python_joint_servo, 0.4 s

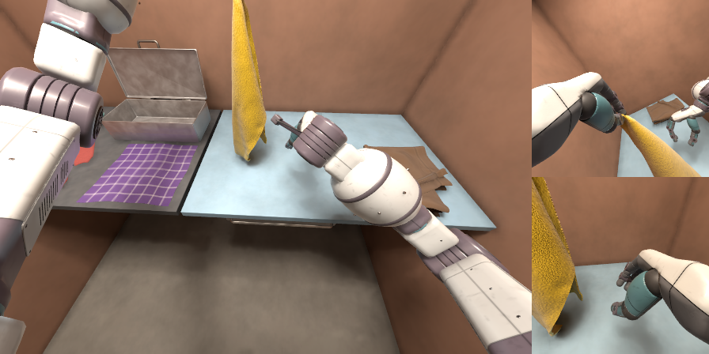R joints 67 32 -46 128 5 -95 91, 718 -68 1032, 47 30 -83, 81 -52 27, 40, tips 21 28 153, 30 88 155, 6 89 155. L joints 109 27 -33 66 110 -89 -40, 822 105 1390, 4 -50 -87, -7 86 -50, 0, tips 19 -55 151, 29 -67 154, 6 -66 154. Torso joints 452. Base. Head 3 49. Camera 208 4 1405, 66 3 -75, 5 -100 0
right.servo_j([1.168, 0.563, -0.794, 2.240, 0.080, -1.665, 1.580])
right.gripper.move(0.040)
right.move_thumb(0.021, 0.028, 0.153)
right.move_index(0.030, 0.088, 0.155)
right.move_middle(0.006, 0.089, 0.155)
left.servo_j([1.908, 0.468, -0.573, 1.152, 1.923, -1.553, -0.703])
left.gripper.move(0.000)
left.move_thumb(0.019, -0.055, 0.151)
left.move_index(0.029, -0.067, 0.154)
left.move_middle(0.006, -0.066, 0.154)
torso.move(0.452)
base.move(0.000, 0.000, 0.000)
head.move(0.048, 0.851)

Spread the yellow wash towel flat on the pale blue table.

right.servo_j([1.134, 0.465, -0.819, 2.193, -0.098, -1.715, 1.755])
right.gripper.move(0.042)
right.move_thumb(0.021, 0.026, 0.153)
right.move_middle(0.006, 0.088, 0.155)
left.servo_j([1.908, 0.468, -0.573, 1.151, 1.923, -1.554, -0.703])
left.move_thumb(0.026, -0.086, 0.134)
left.move_index(0.028, -0.043, 0.142)
left.move_middle(0.007, -0.056, 0.149)
